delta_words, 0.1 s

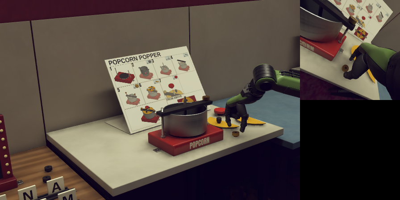R 280 489 1294, -2 100 2, -52 -3 86, 31, tips 15 15 125, 15 78 126, 6 44 74, -10 40 66. Base. Camera 528, -1 28 96, 100 5 0

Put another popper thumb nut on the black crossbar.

R down 15 near 2 tipnear 1 ccw 1 tipright 1 close 1t500500500i500500500m500500501r500500500 B500500500
